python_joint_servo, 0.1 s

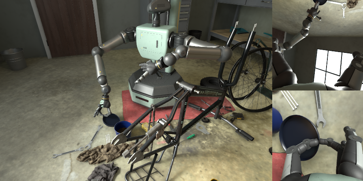R joints 70 33 -110 83 -38 -24 -153, 599 -163 73, 36 10 -93, 28 -96 0, 0, tips 0 -7 128, 23 78 145, 0 9 131, -23 79 145. L joints 89 73 -80 124 -40 19 -4, 514 127 501, 29 -79 -54, 93 37 -5, 126, tips 0 102 125, 23 -101 129, 0 -101 129, -23 -102 129. Torso joints 114. Camera 1340 685 1002, -70 -49 -53, -56 83 -2
right.servo_j([1.228, 0.571, -1.918, 1.445, -0.656, -0.418, -2.678])
right.gripper.move(0.000)
right.move_thumb(0.000, -0.007, 0.128)
right.move_index(0.023, 0.078, 0.145)
right.move_middle(0.000, 0.009, 0.131)
right.move_ring(-0.023, 0.079, 0.145)
left.servo_j([1.549, 1.267, -1.399, 2.159, -0.704, 0.325, -0.064])
left.gripper.move(0.126)
left.move_thumb(0.000, 0.102, 0.125)
left.move_index(0.023, -0.101, 0.129)
left.move_middle(0.000, -0.101, 0.129)
left.move_ring(-0.023, -0.102, 0.129)
torso.move(0.114)

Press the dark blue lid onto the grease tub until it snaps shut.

right.servo_j([1.290, 0.643, -1.877, 1.549, -0.726, -0.374, -2.636])
right.move_thumb(0.000, -0.004, 0.126)
right.move_middle(0.000, 0.005, 0.127)
left.move_index(0.023, -0.102, 0.128)
left.move_middle(0.000, -0.102, 0.128)
left.move_ring(-0.023, -0.102, 0.130)
